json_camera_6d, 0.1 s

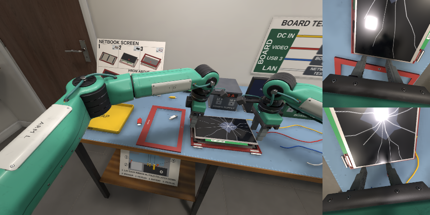R 382 99 562, 8 80 60, 14 -61 78, 47. L 137 56 618, -8 78 62, -14 61 -78, 47. Base. Head 0 38. Camera 1311, 0 -79 -61
{"right": {"position": [0.382, 0.099, 0.562], "rotation": [-0.987, -0.023, 0.159, 0.140, -0.605, 0.784], "gripper": 0.047}, "left": {"position": [0.137, 0.056, 0.618], "rotation": [0.987, 0.146, -0.061, -0.139, 0.610, -0.780], "gripper": 0.047}, "base": [0.000, 0.000, 0.000], "head": [0.009, 0.657]}

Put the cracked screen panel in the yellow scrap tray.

{"right": {"position": [0.377, 0.081, 0.549], "rotation": [-0.990, -0.040, 0.135, 0.132, -0.609, 0.782], "gripper": 0.047}, "left": {"position": [0.142, 0.041, 0.602], "rotation": [0.989, 0.124, -0.078, -0.138, 0.607, -0.782], "gripper": 0.047}, "base": [0.000, 0.000, 0.000], "head": [0.008, 0.657]}
